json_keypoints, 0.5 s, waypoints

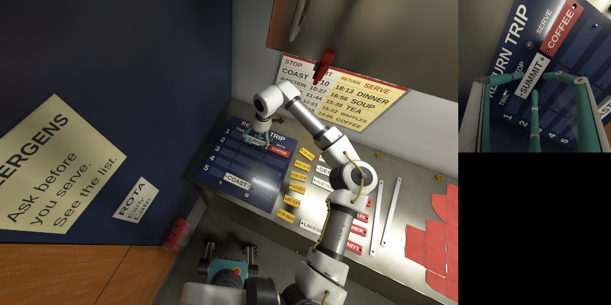R 678 -79 38, 2 0 -100, -94 35 -2, 46, tips 0 -33 200, 23 14 199, -23 14 199. Base. Camera 217 1 820, 45 5 -89, 10 -99 0
{"arm": {"points": [675.6, -79.4, 157.9, 709.1, -90.9, 38.7, 647.5, -67.8, 37.3], "thumb": [0.0, -33.2, 199.5], "index": [23.3, 14.4, 198.7], "middle": [-23.3, 14.5, 199.0]}, "base": [0.0, 0.0, 0.000]}

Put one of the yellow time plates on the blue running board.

{"arm": {"points": [590.6, -159.3, 191.5, 628.1, -171.7, 71.9, 555.6, -146.7, 71.2], "thumb": [0.0, -35.2, 199.5], "index": [29.1, 17.0, 199.1], "middle": [-29.9, 17.1, 199.1]}}
